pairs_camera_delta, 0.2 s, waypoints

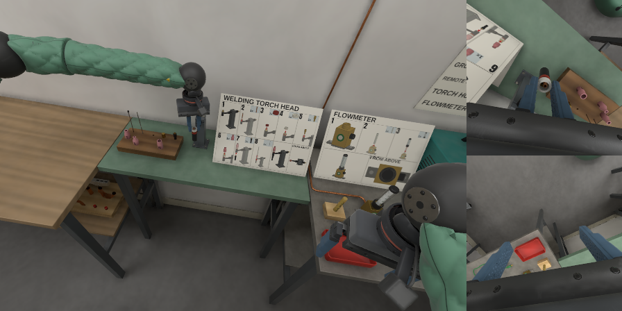R 216 192 388, -10 68 73, -92 -34 19, 110. L -151 -108 849, -10 67 73, -96 13 -25, 22. Base. Camera 1604, 10 -67 -73

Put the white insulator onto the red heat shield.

R: position x=+0 y=+0 z=+0 | L: position x=-1 y=+3 z=+3 rotation rx=+0.0 ry=-0.1 rz=+0.0 grip=+15 | base forward=+0 left=+0 turn_left=+0.0
